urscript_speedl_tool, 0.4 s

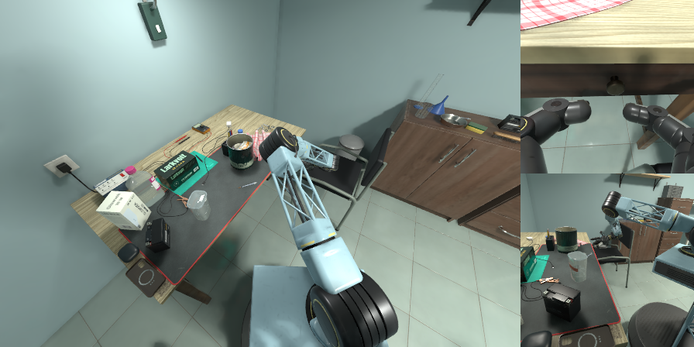R 205 815 849, -69 47 55, 62 0 78, 36, tips 0 -31 158, 30 123 159, 0 28 160, -30 125 157. Base. Head 2 48. Camera 1499, 0 74 67, 100 0 0

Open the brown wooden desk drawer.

speedl(in_tool([0.005, 0.021, 0.042, -0.02, 0.00, 0.01]), a=5)
rq_move(196)
set_thumb([0.000, 0.000, 0.000])
set_index([0.000, 0.000, 0.000])
set_middle([0.000, 0.000, 0.000])
set_ring([0.000, 0.000, 0.000])
set_base([0.000, 0.000, 0.000])
set_head([0.00, 0.00])
